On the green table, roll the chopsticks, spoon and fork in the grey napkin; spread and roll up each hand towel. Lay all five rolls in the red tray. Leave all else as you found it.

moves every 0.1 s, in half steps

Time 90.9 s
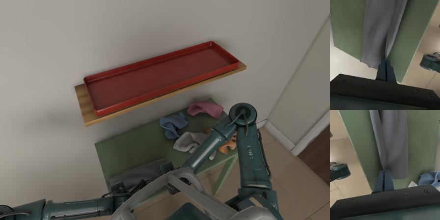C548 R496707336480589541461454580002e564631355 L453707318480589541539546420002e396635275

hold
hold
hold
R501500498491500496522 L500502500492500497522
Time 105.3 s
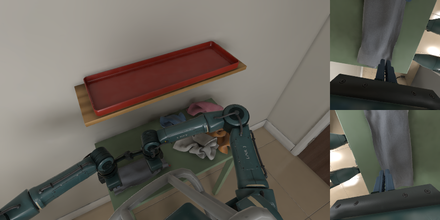C548 R482702341496600495456503590004e557634356 L449701326506600500544497410004e394638272

R505536489 L506536487
R504532491 L505532489e498506499
R502522494 L502522494
R501514498e496498499 L503512499
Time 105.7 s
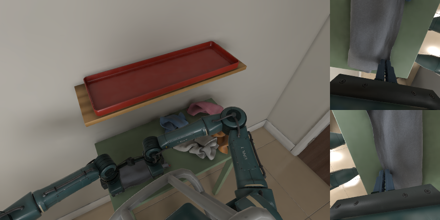C548 R483709338497600494456504590004e557637356 L450709324506600499544497410004e393640273

R500510500e496494499 L502508501
R499506502e496498499 L500508500
R502504501e500502500
Re500502500
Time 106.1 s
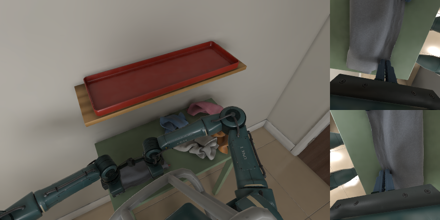C548 R483711339497600494456504590004e556636356 L450710324506600499544497410004e394640273

hold
hold
R506502492 L502502497
R510502482 L503502492
R512502479 L503502492
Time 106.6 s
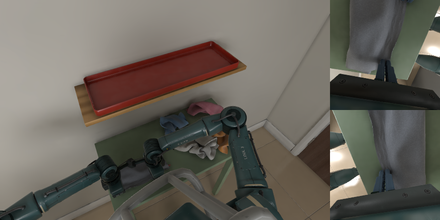C548 R483711337496600495456503590004e557636356 L451710323506600499544497410004e393640273

R512502479 L503502492
R511502481 L505502493
R512502479 L506502492
R512502479 L504502491
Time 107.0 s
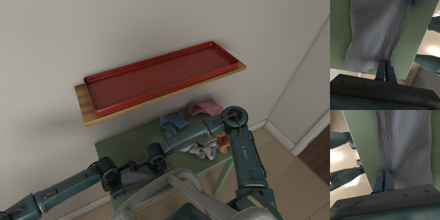C548 R486711333497600495456503590004e558636356 L451710322506600499544497410004e393640272

R512502479 L504502491
R512502479 L503502492
R511502481 L503502492
R506502487 L503502495
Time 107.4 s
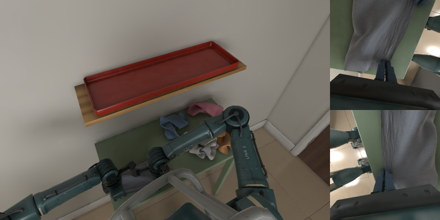C548 R488711328497600495456503590004e559635356 L452710320506600500544497410004e393640272

L502502497
R501502498
hold
hold
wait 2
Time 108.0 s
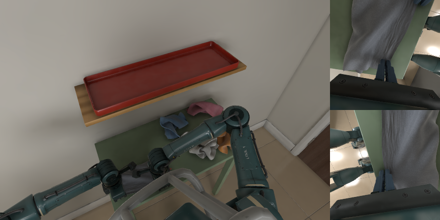C548 R489711328497600495456503590004e559635356 L452710320506600499544497410004e393640272

R503486502503500499522 L500490500501500503523
R504474508504500498500 L500480500
R513476521505500496500 L499484502501500506500
R519490532505500496500 L498496503
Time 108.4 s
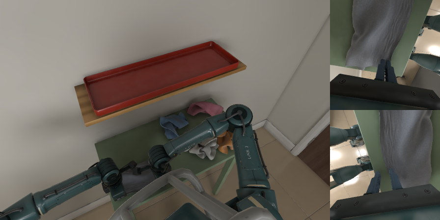C548 R491707330499600498456501590026e560633356 L452707320503600500544499410006e393638272

R522496539504500498500 L498502506499500504500
R522500539502500497500 L497504505499500504500
R513508523 L498508503499500504500
R503518509501500498500 L500510500
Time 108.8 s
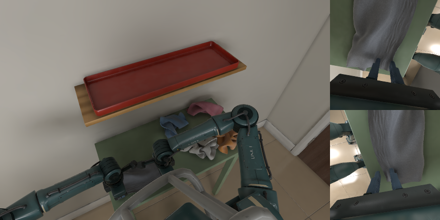C548 R494708337500600499456501590026e565633356 L452709321500600499544500410027e394638274

R498524503 L500512500
R499522502 L500512500
R500514500 L500508500
hold
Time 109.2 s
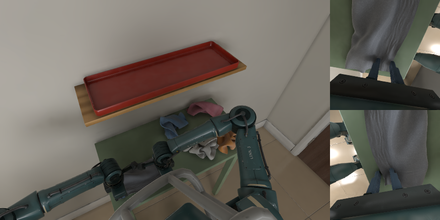C548 R494711337500600500456500590026e564635356 L452710321500600500544500410027e395639274

L500504500
hold
R500504500500500500495 L500504500500500500495
hold
R501504498498500499495
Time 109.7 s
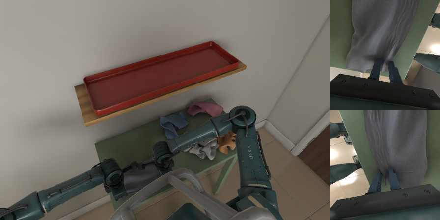C548 R494711337500600500457500590017e564635356 L452710321500600500544500410022e395639274

L500504500500500500495
R503504499498500499495
L500504500500500500495
R501504498498500499497
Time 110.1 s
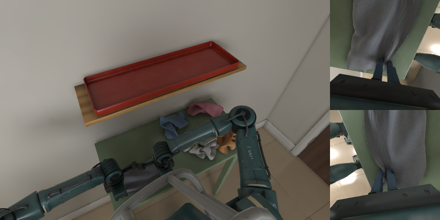C548 R494711337500600500457500590009e564635356 L452710321500600500544500410013e395639274

L500504500500500500496
R501504498498498499497
L498504499500500500497
hold
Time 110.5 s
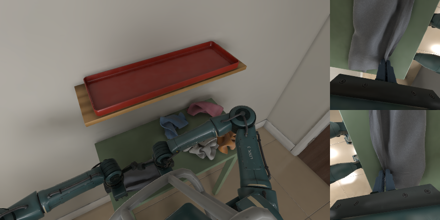C548 R494711337500600500456500590006e564635356 L452710321500600500544500410002e395639274

L500504500500500500497
hold
hold
L498504499500500500505
hold
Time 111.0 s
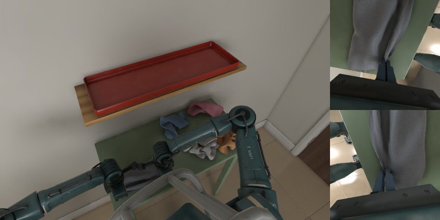C548 R494711337500600500456500590006e564635356 L452710321500600500544500410002e394639274

hold
hold
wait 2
R498484506503500502500 L495484507502498501500
R495464511507502505500 L493464514505498503500
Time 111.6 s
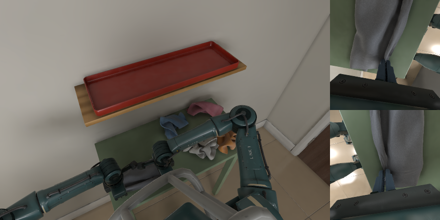C548 R493709338499600502456498590006e565635356 L451708322500600502544502410002e394639274

R493452514509502504500e507468493 L493450517508500506500
R492452519509500504500e506468492 L490452518508500506500
R487454530513498506500 L485456529513500506500
R480456540514500507500 L479458541516500509500
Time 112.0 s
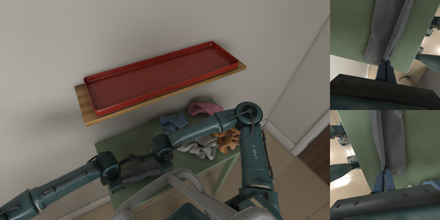C548 R491698343495599510456489589006e566629354 L449698327495599510544511411002e395634273

R476456546517500507500 L476458546516500509500e507476500
R477458547517500507500 L477462547516500509500e506476499
R482470541513500506500 L480476540513500506500
R483486535508500506500 L482488534509500504500
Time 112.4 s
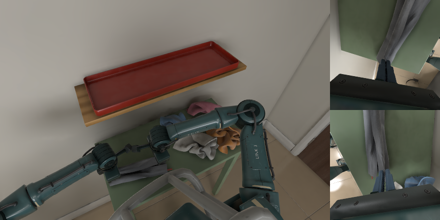C548 R486691353490598520457478588006e566625353 L444691336490598520543522412002e396629273

R484492530508500503500 L483494532508500503500
R485494529506500502500 L485496529508500503500
R492496519503500502500 L492498519
hold
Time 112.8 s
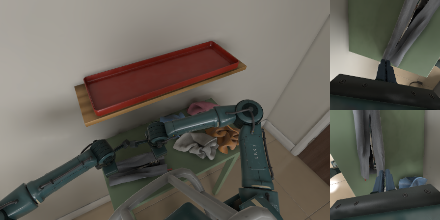C548 R484690358489597523458474587006e565625354 L442690341489597524543526413002e396630273

hold
hold
hold
hold
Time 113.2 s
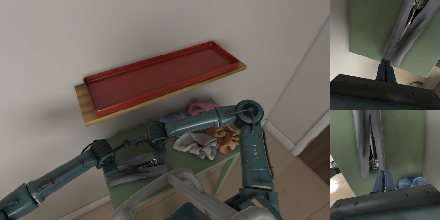C548 R484690358488597523458474587006e565625354 L442690341489597524543526413002e396630273

hold
hold
hold
hold
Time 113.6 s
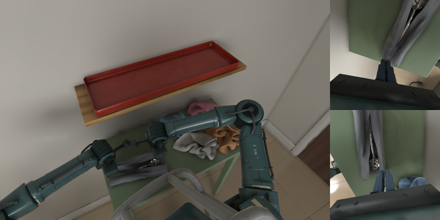C548 R484690357488597523458474587006e565625354 L442690341489597524543526413002e396630273

hold
hold
hold
hold
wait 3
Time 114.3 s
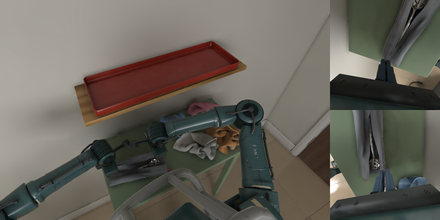C548 R484690357488597523458474587006e565625354 L442690341489597524543526413002e396630273

R490512518498500499500 L491510516496500499500
R483524535495500497500 L482522534494500498500
R481532542493500495500 L478528543494500498500
R479530541492500497500 L478526543495500497500
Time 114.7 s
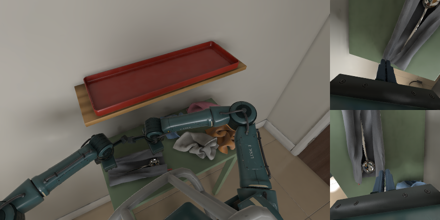C548 R481695364491598519457479588006e561628355 L438695348490598519543522412002e398633277

R479530544489500495500 L478528543489500495500
R479534544486500493500 L477532545484500491500e525522534
R479534544482500490500 L476534546482500490500e532522539
R481532542482500490500 L477530545484500491500
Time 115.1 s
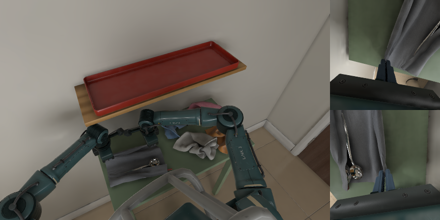C548 R476702374497600507456492590006e553635356 L434701358497600508544508410002e403638284

R485530533486500493500 L482528534485500494500
R489526524487500494500 L487526523486500495500
R491522520489500495500 L490522518489500495500
R492520519489500495524 L490520518489500495528
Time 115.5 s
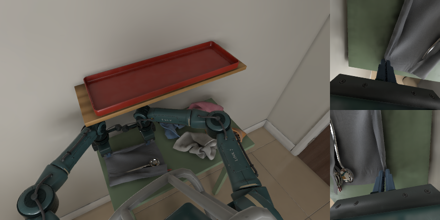C548 R473707379501600497456503590006e544641356 L431707363501600498544497410002e410643291

R495514511 L493514510492500497500
R498506503498500499500
hold
R501498498
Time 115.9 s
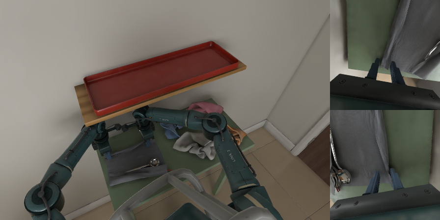C548 R473709380502600495456505590030e542643355 L431708364502600495543495410030e413645293

hold
hold
hold
R499498502 L500498500
R499488502502500501500 L499488502502500501500
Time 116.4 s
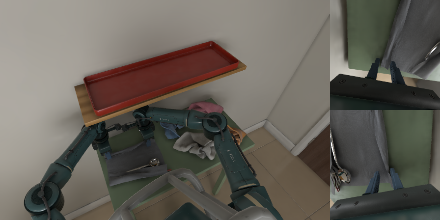C548 R473708380502600496456505590030e542642355 L430707364502600495544495410030e413645293

R500476500505500503500 L499476502506500502500
R500470500508500503500 L500470500508500503500
R500474500506500502500 L500472500506500502500
R500484500 L500484500
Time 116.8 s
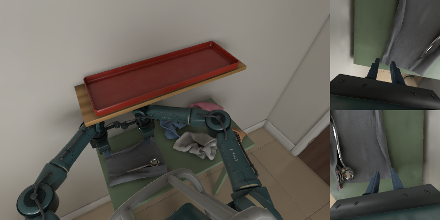C548 R473702380500600500456500590030e544639355 L430702364500600500544500410030e411642291

hold
hold
hold
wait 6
R528492480500504500495
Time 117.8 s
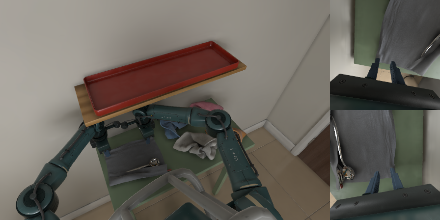C548 R473702379500600500456500590028e544639355 L430702364501600500544500410030e411642291

R553484461502510501500e569470506
R565478455502512501495
R563480451500510500500
R564482452498510499495
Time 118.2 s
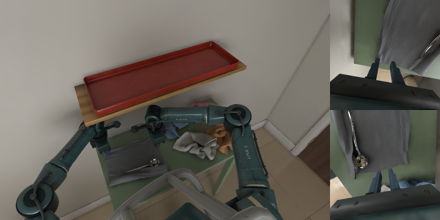C548 R487698370500600501463499593016e559633356 L430702364501600500544500410030e411642291

R562482452498512499500
R554494450498512499495
R546508447498510499500
R543516444500508500497
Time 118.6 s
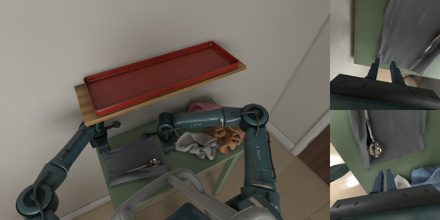C548 R498698359500600500471500596005e572631355 L430702364501600500544500410030e411642291

R543516444500508500500
R543516444498510499497e540498491
R538516448497510501500e533498491
R524520468
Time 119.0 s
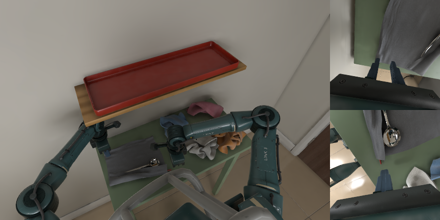C548 R507701347500600500477500597000e581631353 L430702364501600500544500410030e411642291

R511526488
R502530497
R501528498
R502528497
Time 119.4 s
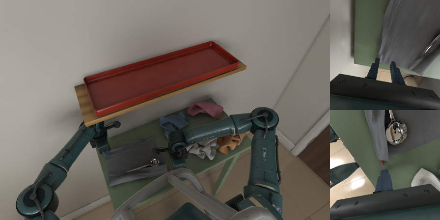C548 R508707347500600500478500597000e581634353 L430702364501600500544500410030e411642291

R501526498
R495518497
R488506497
R485500497
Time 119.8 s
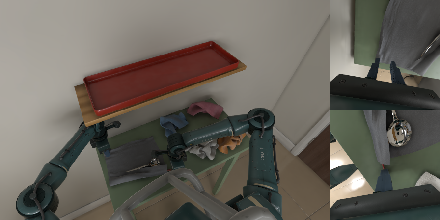C548 R507710346500600500478500597000e580636354 L430702364501600500544500410030e411642291

R485500497
R485500497
R485498497
R485500497
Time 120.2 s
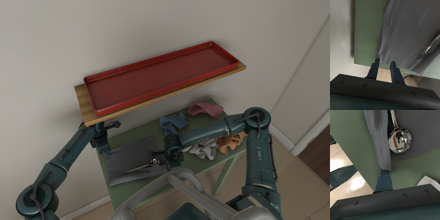C548 R503710345500600500477500597000e576636355 L430702364500600500544500410030e411642291

R485500497
R485500497
R485500497
hold
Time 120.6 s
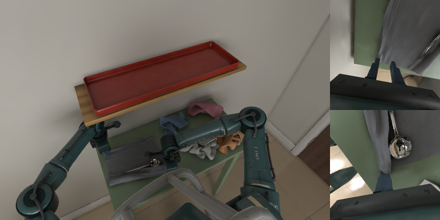C548 R500710345500600500477500597000e573636355 L430702364501600500544500410030e411642291

hold
R500500500
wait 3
R508482503
R516466509498500499518
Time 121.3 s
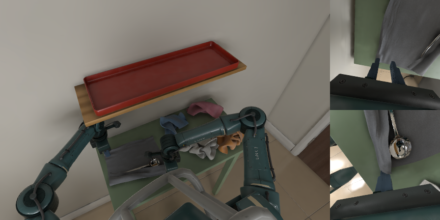C548 R500709345500600500477500597000e573635355 L430702364501600500544500410030e411642291

R508460513492498494500
R497460515481494489500
R490460515475492487500
R491462513474494489500
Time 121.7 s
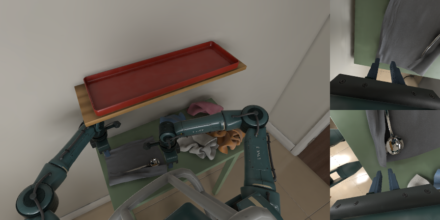C548 R501700348506599488475513596018e572633355 L430702364501600500544500410030e411642291

R488476511474494489500e466498503
R486492510474496489500
R483500510476496489500
R483502510476496489500
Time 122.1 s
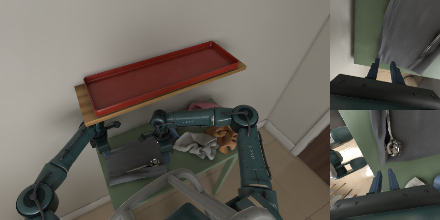C548 R498697350515594469473534590018e564634356 L430702364500600500544500410030e411642291

R482502509474498489500
R483500510474498489500
R483500510476496489500
R484500509478496490500
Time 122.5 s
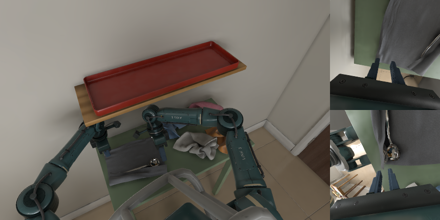C548 R494697352523585452475552581018e553639357 L430702364500600500544500410030e411642291

R489500505485498494500
hold
hold
hold
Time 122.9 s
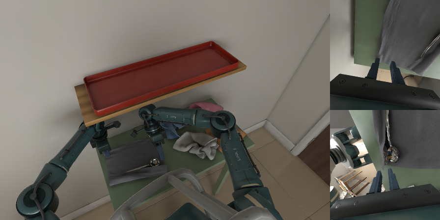C548 R493697353526581447475559577018e549642356 L430702364501600500544500410030e411642291

hold
hold
hold
R501500503
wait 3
R503508492499502497500
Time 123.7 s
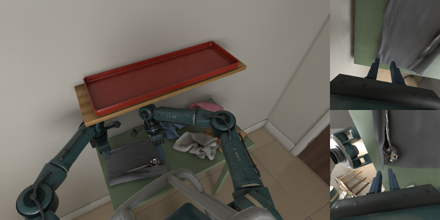C548 R493697353526581447475558577018e549641356 L430702364501600500544500410030e411642291

R509514484501506496500
R512516482501506496500
R512516482501506496500
R510516485
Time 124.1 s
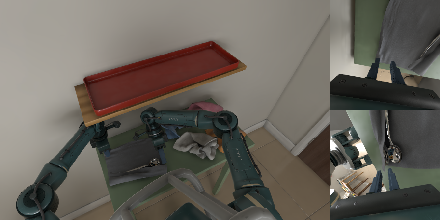C548 R495700350526580446481559578018e552643357 L430702364501600500544500410030e411642291

R508516488
R507516490
R507516490
hold
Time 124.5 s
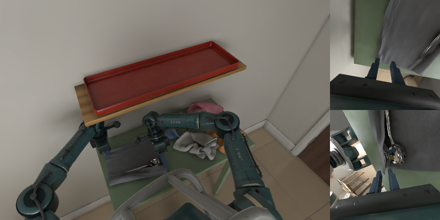C548 R496703347526580446481559579018e554644357 L430702364501600500544500410030e411642291

R501502498
hold
R500500500500500500495
hold
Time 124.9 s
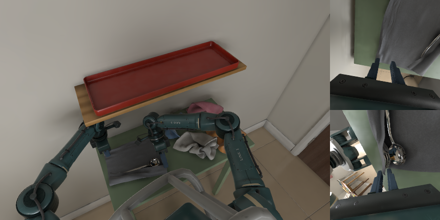C548 R496704347526580446481559579014e554644357 L430702364501600500544500410030e411642291

R500500500500500500496
hold
R500500500500500500497
hold
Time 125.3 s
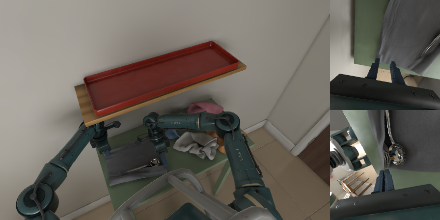C548 R497704347526580446481559579003e554644357 L430702364501600500544500410030e411642291

R500500500500500500497
hold
hold
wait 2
R500500500500500500505
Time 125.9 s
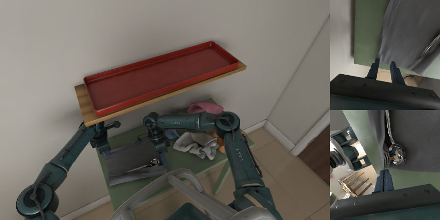C548 R497704347526580446481559579001e554644357 L430702364501600500544500410030e411642291

hold
hold
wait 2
R498496506499498502500
R495490511499496502500
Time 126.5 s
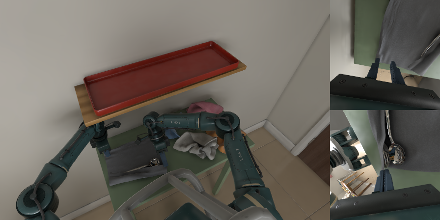C548 R496704347526580446480559578002e554644357 L430702364501600500544500410030e411642291

R494488513499496502500
R495488514499496502500
R494488515499496502500
R494488515498496503500
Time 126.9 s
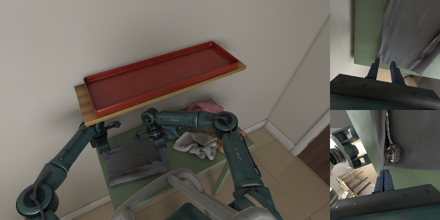C548 R495701351527580446477560577002e552643357 L430702364500600500544500410030e411642291

R494492515498496503500
R493498517498496503500
R492502519499496502500
R492502519501494503500
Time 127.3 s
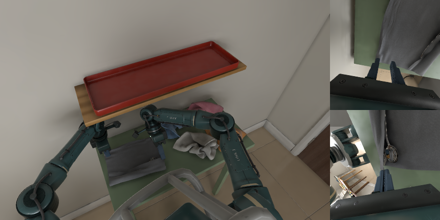C548 R493700355526580446473560575002e549644357 L430702364500600500544500410030e411642291

R494500520499494504500
R494502520498496503500
R492508519498496503500
R491514516499496502500
